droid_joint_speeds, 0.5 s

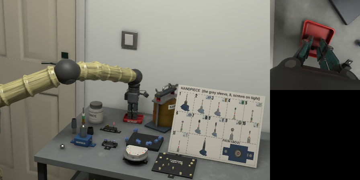R joints 116 5 50 63 -49 -73 60, 913 49 32, 0 -1 -100, -31 -95 1, 23. Torso joints 511. Base. Camera 562 -1902 896, 17 93 -34, 99 -16 5

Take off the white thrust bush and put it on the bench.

[0.22, 0.10, 0.04, 0.10, 0.07, -0.15, 0.10, 0.79, -0.001, 0.000, 0.000, 0.000]
